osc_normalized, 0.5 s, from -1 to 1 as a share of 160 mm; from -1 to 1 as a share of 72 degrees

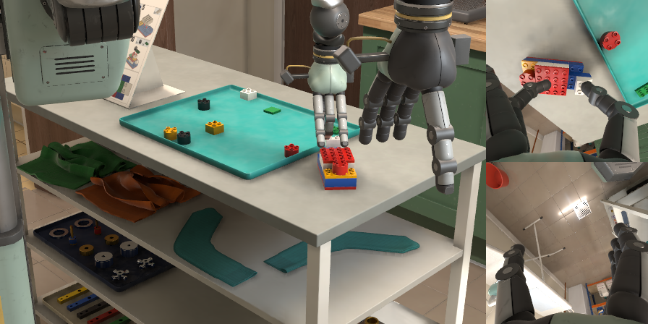R 382 -552 345, 0 0 -100, 0 100 0, 126, tips 0 -75 145, 23 74 147, 0 74 147, -23 74 147. L 565 132 98, -1 0 -100, 24 97 0, 43, tips 0 30 141, 23 -101 131, 0 -31 141, -23 -100 131. Base. Camera -42 -1297 702, 26 88 -40, 96 -29 -1

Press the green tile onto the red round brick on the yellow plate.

[0.001, 0.005, 0.002, 0.000, 0.000, 0.000, -1.00, 0.000, 0.000, 0.000, 0.000, 0.000, 0.000, 0.000, 0.000, 0.000, 0.000, 0.000, 0.000, 0.026, 0.678, -0.062, -0.009, -0.003, 0.173, 0.30, 0.000, 0.014, 0.013, 0.000, 0.000, 0.000, 0.000, 0.033, -0.030, 0.000, 0.001, 0.001, 0.000, 0.000, 0.000]
